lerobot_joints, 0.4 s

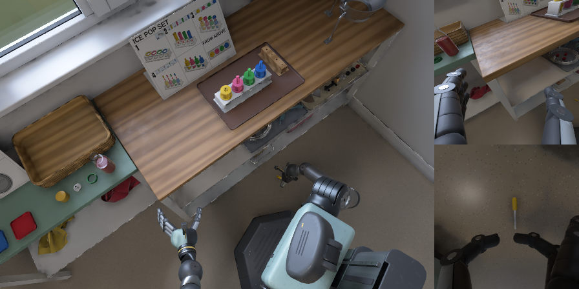R joints -29 22 13 83 -37 -47 115, 230 -434 113, 6 -2 -100, 8 -100 3, 20, tips 0 -20 129, 23 102 130, 0 18 130, -23 101 131. L joints 79 66 -42 144 -67 -12 -160, 497 122 827, 70 -56 -45, -70 -65 -28, 126, tips 0 76 145, 23 -74 147, 0 -74 147, -23 -74 147. Torso joints 335. Base. Camera 242 139 1902, 25 -28 -93, -83 -55 -6
{"right_j1.pos": -28.7, "right_j2.pos": 22.1, "right_j3.pos": 13.2, "right_j4.pos": 83.3, "right_j5.pos": -37.1, "right_j6.pos": -47.2, "right_j7.pos": 114.8, "right_grip.pos": 16, "right_thumb_x.pos": 0.0, "right_thumb_y.pos": -19.9, "right_thumb_z.pos": 129.1, "right_index_x.pos": 23.0, "right_index_y.pos": 101.8, "right_index_z.pos": 130.0, "right_middle_x.pos": 0.0, "right_middle_y.pos": 18.0, "right_middle_z.pos": 130.4, "right_ring_x.pos": -23.0, "right_ring_y.pos": 101.2, "right_ring_z.pos": 130.5, "left_j1.pos": 78.6, "left_j2.pos": 65.6, "left_j3.pos": -41.5, "left_j4.pos": 143.7, "left_j5.pos": -66.8, "left_j6.pos": -11.8, "left_j7.pos": -160.4, "left_grip.pos": 100, "left_thumb_x.pos": 0.0, "left_thumb_y.pos": 75.7, "left_thumb_z.pos": 144.9, "left_index_x.pos": 23.0, "left_index_y.pos": -74.1, "left_index_z.pos": 146.5, "left_middle_x.pos": 0.0, "left_middle_y.pos": -74.1, "left_middle_z.pos": 146.5, "left_ring_x.pos": -23.0, "left_ring_y.pos": -74.1, "left_ring_z.pos": 146.5, "t1.pos": 334.9, "forward.pos": 0.0, "left.pos": 0.0, "turn_left.pos": 0.0}

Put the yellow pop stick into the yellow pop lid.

{"right_j1.pos": -20.3, "right_j2.pos": 22.8, "right_j3.pos": 9.1, "right_j4.pos": 67.0, "right_j5.pos": -30.9, "right_j6.pos": -41.3, "right_j7.pos": 108.4, "right_grip.pos": 16, "right_thumb_x.pos": 0.0, "right_thumb_y.pos": -20.0, "right_thumb_z.pos": 129.3, "right_index_x.pos": 23.0, "right_index_y.pos": 103.5, "right_index_z.pos": 129.1, "right_middle_x.pos": 0.0, "right_middle_y.pos": 18.8, "right_middle_z.pos": 130.8, "right_ring_x.pos": -23.0, "right_ring_y.pos": 103.1, "right_ring_z.pos": 129.4, "left_j1.pos": 78.6, "left_j2.pos": 65.7, "left_j3.pos": -41.6, "left_j4.pos": 143.8, "left_j5.pos": -66.7, "left_j6.pos": -11.9, "left_j7.pos": -160.4, "left_grip.pos": 100, "left_thumb_x.pos": 0.0, "left_thumb_y.pos": 75.8, "left_thumb_z.pos": 144.9, "left_index_x.pos": 23.0, "left_index_y.pos": -74.1, "left_index_z.pos": 146.5, "left_middle_x.pos": 0.0, "left_middle_y.pos": -74.1, "left_middle_z.pos": 146.5, "left_ring_x.pos": -23.0, "left_ring_y.pos": -74.1, "left_ring_z.pos": 146.5, "t1.pos": 334.9, "forward.pos": -0.2, "left.pos": 0.1, "turn_left.pos": 0.0}
